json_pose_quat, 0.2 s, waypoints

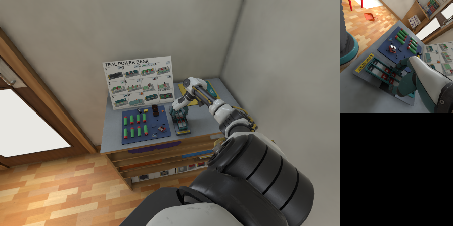R 399 -507 861, -3 -5 -100, 55 83 -6, 41, tips 16 19 124, 24 74 126, 7 74 125, -10 43 56, -22 42 51. Base. Head -46 48. Camera 48 -63 1523, 46 -47 -75, -71 -70 0
{"arm": {"position": [0.399, -0.507, 0.861], "rotation": [0.009, -0.289, -0.957, 0.029], "gripper": 0.041, "thumb": [0.016, 0.019, 0.124], "index": [0.024, 0.074, 0.126], "middle": [0.007, 0.074, 0.125], "ring": [-0.010, 0.043, 0.056], "little": [-0.022, 0.042, 0.051]}, "base": [0.000, 0.000, 0.000], "head": [-0.796, 0.837]}

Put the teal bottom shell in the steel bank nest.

{"arm": {"position": [0.399, -0.507, 0.856], "rotation": [0.016, -0.289, -0.956, 0.050], "gripper": 0.027, "thumb": [0.017, 0.041, 0.119], "index": [0.023, 0.063, 0.124], "middle": [0.006, 0.063, 0.122], "ring": [-0.011, 0.043, 0.056], "little": [-0.021, 0.041, 0.052]}, "base": [0.000, 0.001, -0.001], "head": [-0.787, 0.834]}
